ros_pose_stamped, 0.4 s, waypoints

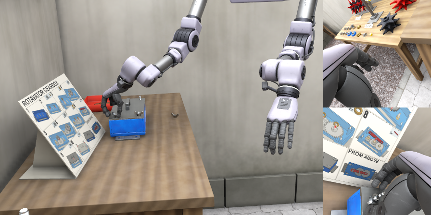R 546 -428 918, 0 0 -100, 7 -100 0, 35, tips 14 23 124, 23 70 125, 5 75 125, -11 40 62, -27 39 55. L 595 243 929, 0 0 -100, -100 0 0, 96, tips 15 12 123, 26 -105 124, 5 -106 125, -16 -106 122, -40 -102 103. Base. Camera 1640 520 1369, -80 -52 -29, -53 85 -5
right_pose: {position: {x: 0.5459, y: -0.4282, z: 0.9183}, orientation: {x: 0.999, y: 0.036, z: -0.002, w: 0.002}}
right_gripper: {position: 0.0349}
right_thumb: {thumb_x: 0.0137, thumb_y: 0.0230, thumb_z: 0.1238}
right_index: {index_x: 0.0226, index_y: 0.0703, index_z: 0.1246}
right_middle: {middle_x: 0.0050, middle_y: 0.0754, middle_z: 0.1249}
right_ring: {ring_x: -0.0114, ring_y: 0.0403, ring_z: 0.0616}
right_little: {little_x: -0.0274, little_y: 0.0390, little_z: 0.0550}
left_pose: {position: {x: 0.5953, y: 0.2426, z: 0.9287}, orientation: {x: -0.707, y: 0.707, z: 0.000, w: 0.000}}
left_gripper: {position: 0.0960}
left_thumb: {thumb_x: 0.0150, thumb_y: 0.0120, thumb_z: 0.1231}
left_index: {index_x: 0.0259, index_y: -0.1054, index_z: 0.1244}
left_middle: {middle_x: 0.0050, middle_y: -0.1062, middle_z: 0.1253}
left_ring: {ring_x: -0.0161, ring_y: -0.1063, ring_z: 0.1217}
left_little: {little_x: -0.0397, little_y: -0.1020, little_z: 0.1032}
base: {forward: 0.0000, left: 0.0000, turn_left: 0.000}

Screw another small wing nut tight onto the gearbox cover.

right_pose: {position: {x: 0.5468, y: -0.4276, z: 0.9186}, orientation: {x: 0.999, y: 0.035, z: -0.001, w: 0.002}}
right_thumb: {thumb_x: 0.0151, thumb_y: 0.0214, thumb_z: 0.1245}
right_index: {index_x: 0.0223, index_y: 0.0716, index_z: 0.1250}
right_middle: {middle_x: 0.0050, middle_y: 0.0718, middle_z: 0.1252}
right_ring: {ring_x: -0.0113, ring_y: 0.0400, ring_z: 0.0661}
right_little: {little_x: -0.0273, little_y: 0.0375, little_z: 0.0590}
left_pose: {position: {x: 0.5958, y: 0.2428, z: 0.9291}, orientation: {x: -0.707, y: 0.707, z: 0.000, w: 0.000}}
base: {forward: 0.0001, left: 0.0001, turn_left: 0.001}
